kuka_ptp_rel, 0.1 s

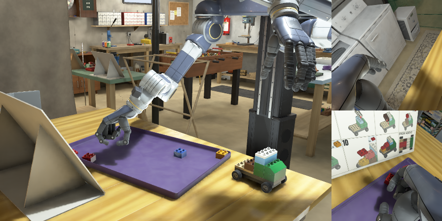R joints 2 44 -52 72 -4 -84 95, 608 -33 1034, 22 22 -95, 73 -68 1, 13, tips 18 27 107, 18 67 108, 7 44 74, -9 40 66, -21 39 60. L joints 82 97 -64 116 69 -108 96, 406 402 1299, 15 -7 -99, -39 -92 1, 96, tips 15 12 123, 21 -106 124, 4 -106 125, -13 -107 122, -28 -104 102. Torso joints 751. Base. Camera 1008 854 1426, -54 -80 -27, -83 56 1

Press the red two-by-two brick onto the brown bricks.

R: PTP_REL {A1 0.10, A2 1.15, A3 1.07, A4 -3.10, A5 -0.18, A6 1.51, A7 0.62}
